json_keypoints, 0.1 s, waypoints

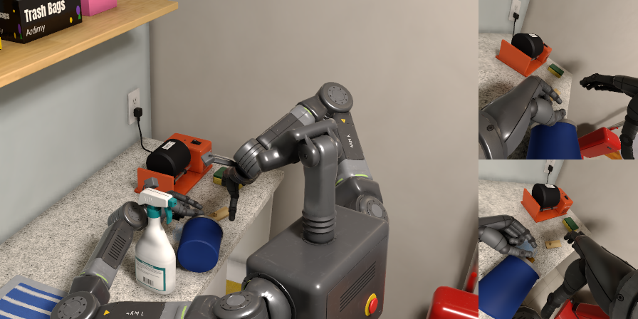R 383 -152 1019, 10 10 -99, 70 -72 0, 96, tips 13 -34 108, 21 127 108, 5 127 111, -13 122 110, -31 115 94. L 451 -115 987, -59 -72 -36, -77 63 0, 4, tips 14 -33 124, 15 -60 126, 7 -44 74, -10 -40 66, -21 -39 60. Base. Camera -387 833 1831, 53 -70 -48, -78 -62 5
{"right": {"points": [370.8, -163.9, 1138.0, 342.4, -110.6, 1019.2, 423.3, -193.6, 1019.2], "thumb": [12.7, -34.5, 107.9], "index": [21.1, 127.5, 108.3], "middle": [4.5, 126.8, 110.7], "ring": [-12.8, 121.7, 109.5], "little": [-30.6, 115.1, 93.8]}, "left": {"points": [522.0, -28.9, 1030.2, 441.5, -107.8, 987.3, 460.1, -123.1, 987.2], "thumb": [14.2, -32.9, 124.5], "index": [15.5, -60.1, 125.8], "middle": [6.5, -43.9, 74.3], "ring": [-9.7, -40.1, 66.1], "little": [-21.5, -39.3, 59.5]}, "base": [0.0, 0.0, 0.000]}

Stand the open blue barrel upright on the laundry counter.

{"right": {"points": [371.9, -164.4, 1138.6, 343.1, -111.0, 1020.0, 424.1, -193.9, 1019.6], "thumb": [15.1, -36.0, 106.4], "index": [21.3, 129.9, 106.6], "middle": [3.9, 130.6, 108.4], "ring": [-12.5, 130.7, 104.7], "little": [-30.0, 123.4, 85.7]}, "left": {"points": [517.1, -29.0, 1019.8, 434.1, -105.3, 975.6, 459.7, -126.0, 975.5], "thumb": [-2.0, -22.9, 123.5], "index": [15.3, -60.0, 125.8], "middle": [6.5, -43.9, 74.2], "ring": [-9.8, -40.4, 66.1], "little": [-21.1, -39.5, 59.7]}, "base": [0.4, 0.0, -0.001]}
